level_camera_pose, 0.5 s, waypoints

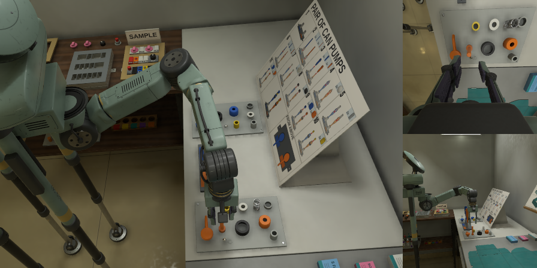R -5 919 471, -1 100 0, 100 1 1, 38. Base. Camera 1053, -5 77 64, 100 7 0
R499730368499600500600501501038 B500500500

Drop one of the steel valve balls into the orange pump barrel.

R500744362500600500599500513038
